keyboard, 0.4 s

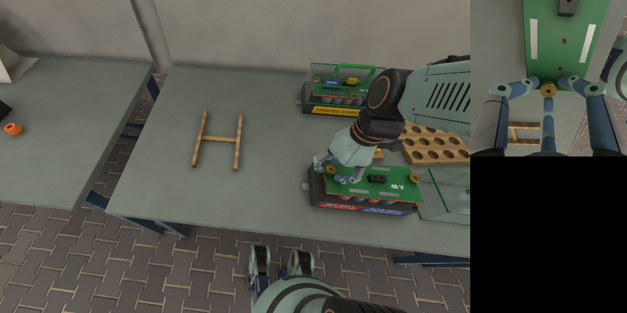R 261 454 229, 0 100 0, -53 0 -85, 37, tips 0 -27 147, 23 14 146, -23 13 147. Base. Camera 1417, 0 86 51, 100 0 0

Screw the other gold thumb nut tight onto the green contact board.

> q8 x2 thumb 0 3 0 index -2 -1 0 middle 2 -1 0
